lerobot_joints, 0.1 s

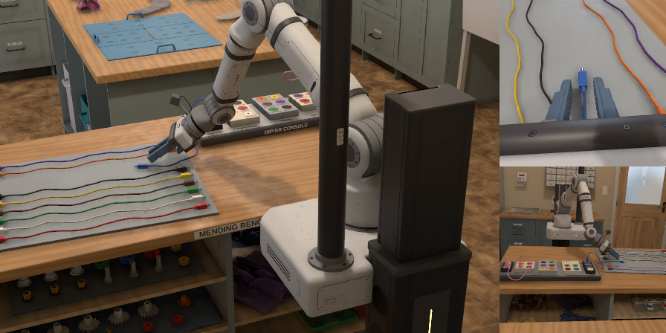R joints -16 52 98 101 43 37, 652 325 47, 27 77 -57, 94 -33 -1, 26. Torso joints 544. Base. Camera -1238 728 937, 85 -30 -44, -35 -94 -2
{"j1.pos": -15.9, "j2.pos": 52.2, "j3.pos": 98.4, "j4.pos": 100.7, "j5.pos": 43.1, "j6.pos": 36.8, "grip.pos": 24, "t1.pos": 543.6, "forward.pos": 0.0, "left.pos": 0.0, "turn_left.pos": 0.0}

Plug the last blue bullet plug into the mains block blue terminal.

{"j1.pos": -17.4, "j2.pos": 54.9, "j3.pos": 95.7, "j4.pos": 102.2, "j5.pos": 42.0, "j6.pos": 37.0, "grip.pos": 24, "t1.pos": 543.6, "forward.pos": 0.0, "left.pos": 0.0, "turn_left.pos": 0.0}
